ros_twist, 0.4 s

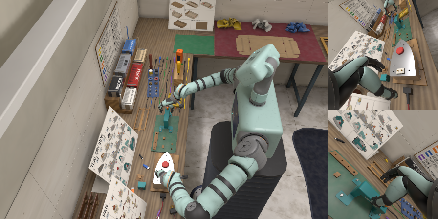R 425 -322 142, 0 0 -100, 100 1 0, 52, tips 13 7 105, 20 72 106, 6 71 106. L 385 174 156, 0 0 -100, -66 75 0, 64, tips 13 -1 105, 20 -77 105, 5 -78 105. Base. Camera 275 881 1487, 9 -67 -74, -99 -12 -1

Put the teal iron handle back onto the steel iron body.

right_twist: {linear: {x: 0.004, y: -0.045, z: -0.039}, angular: {x: 0.00, y: 0.00, z: 0.00}}
right_gripper: {position: 0.052}
right_thumb: {thumb_x: 0.000, thumb_y: 0.000, thumb_z: 0.000}
right_index: {index_x: 0.000, index_y: 0.000, index_z: 0.000}
right_middle: {middle_x: 0.000, middle_y: 0.000, middle_z: 0.000}
left_twist: {linear: {x: 0.000, y: -0.001, z: 0.000}, angular: {x: 0.00, y: 0.00, z: 0.00}}
left_gripper: {position: 0.064}
left_thumb: {thumb_x: 0.000, thumb_y: 0.000, thumb_z: 0.000}
left_index: {index_x: 0.000, index_y: 0.000, index_z: 0.000}
left_middle: {middle_x: 0.000, middle_y: 0.000, middle_z: 0.000}
cmd_vel: {linear: {x: 0.000, y: 0.000}, angular: {z: 0.000}}
